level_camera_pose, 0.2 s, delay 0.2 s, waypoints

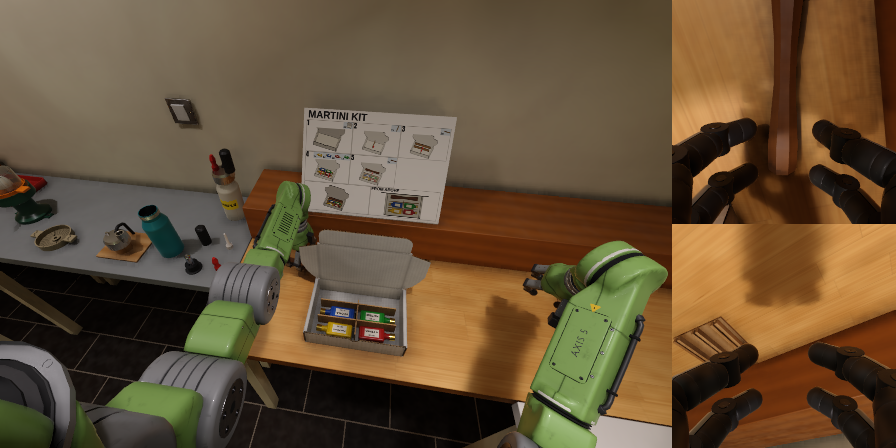R 475 567 339, 28 87 41, -79 -3 61, 34, tips 18 -25 147, 18 25 146, -18 25 146, -18 -25 146. L -110 735 557, 0 100 0, 41 0 91, 38, tips 18 27 147, 18 -27 147, -18 -27 147, -18 27 146. Base. Camera 1627, 0 72 69, 100 0 0
R619642335528587541421497561034t500500500i500500500m500500500r500500500 L472684389500600500541500591038t500500500i500500500m500500500r500500500 B500500500

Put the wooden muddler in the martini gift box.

Rt500501500 L472690389500600500542500591038t500499500 B500499500
